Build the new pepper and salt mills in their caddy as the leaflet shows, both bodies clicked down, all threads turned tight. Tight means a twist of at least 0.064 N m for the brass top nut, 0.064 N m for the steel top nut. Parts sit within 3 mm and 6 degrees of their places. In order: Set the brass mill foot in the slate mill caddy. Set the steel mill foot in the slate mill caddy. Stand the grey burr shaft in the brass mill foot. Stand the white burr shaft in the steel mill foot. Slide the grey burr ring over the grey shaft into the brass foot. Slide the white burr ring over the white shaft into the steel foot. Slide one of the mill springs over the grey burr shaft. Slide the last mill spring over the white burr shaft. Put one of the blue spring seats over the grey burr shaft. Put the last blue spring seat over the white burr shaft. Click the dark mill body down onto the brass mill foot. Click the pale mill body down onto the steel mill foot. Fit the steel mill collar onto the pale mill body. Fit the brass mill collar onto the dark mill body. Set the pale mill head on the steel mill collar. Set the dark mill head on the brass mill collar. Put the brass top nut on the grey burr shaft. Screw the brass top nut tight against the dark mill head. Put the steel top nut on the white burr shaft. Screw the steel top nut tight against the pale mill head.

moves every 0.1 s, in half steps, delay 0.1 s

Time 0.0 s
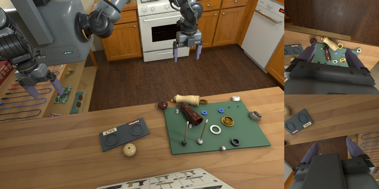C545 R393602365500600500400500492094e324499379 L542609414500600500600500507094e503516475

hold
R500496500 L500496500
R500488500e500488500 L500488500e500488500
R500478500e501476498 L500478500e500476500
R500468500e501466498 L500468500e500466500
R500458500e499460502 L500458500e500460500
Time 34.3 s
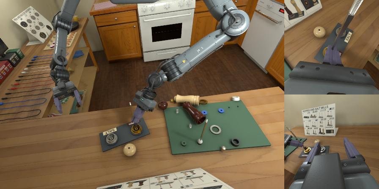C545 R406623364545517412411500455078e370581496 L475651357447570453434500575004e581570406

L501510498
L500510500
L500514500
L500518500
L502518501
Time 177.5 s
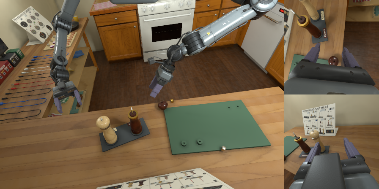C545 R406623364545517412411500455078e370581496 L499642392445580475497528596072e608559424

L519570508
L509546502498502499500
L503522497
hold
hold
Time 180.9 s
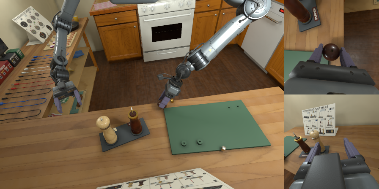C545 R406623364545517412411500455078e370581496 L508659391446582479505528596055e608561425

L472436480508480506500
L465436470511474509500
L463438463510472510500
L463442463510470510500
L465444464508470512500
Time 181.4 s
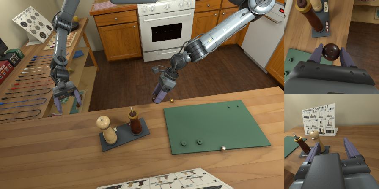C545 R406623364545517412411500455078e370581496 L500643385446580474485521597055e607559422

L466444462507470513500
L466446462507470513500
L465446464507470513500
L465446464506470512500
L465448464506472512500
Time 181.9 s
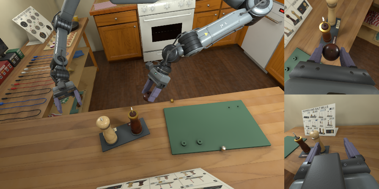C545 R406623364545517412411500455078e370581496 L491628375445576464456510589055e603561418

L468452464504472514500
L471458466503474513500
L478474477501480508500
L487486484501488506500
L495494493500494503500
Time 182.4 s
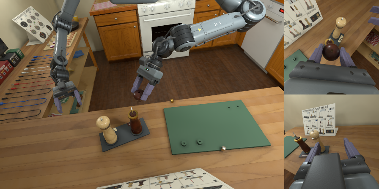C545 R406623364545517412411500455078e370581496 L482616366447571454435501576055e596565414

hold
hold
hold
hold
L492500488
L480502476499502502500
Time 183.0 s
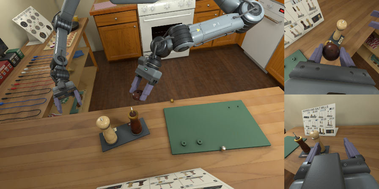C545 R406623364545517412411500455078e370581496 L482615365448571452433500574055e595566413

L474500471
L476502473
L477502474499502502500
L480504476
L485504483
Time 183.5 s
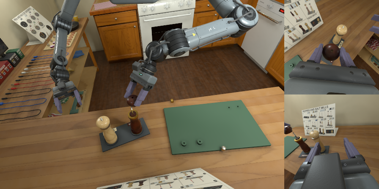C545 R406623364545517412411500455078e370581496 L476616358446570453434500575055e589568410

L489504488
L495506493
L498506499
L502510501
L502512501
